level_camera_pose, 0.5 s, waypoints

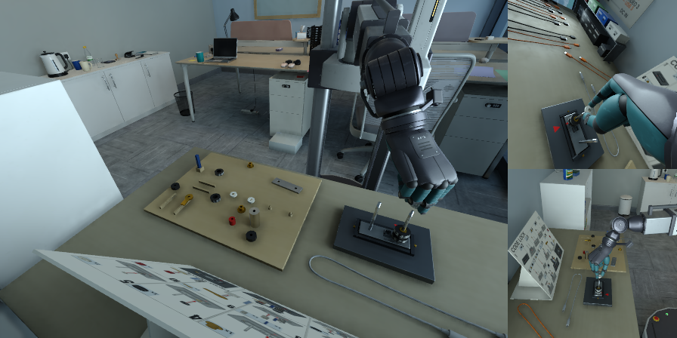R 279 312 303, 8 100 3, 22 1 -98, 0, tips 15 35 122, 16 63 122, 7 33 73, -8 30 66, -17 30 58. Base. Camera 443, -3 59 81, 100 6 0
R570578326508600503522501402000t500500500i500500500m500500500r500500500l500500500 B500500500

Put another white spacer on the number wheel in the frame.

R570581325508600503522501402000t501508497i501494499r500500498l501500501
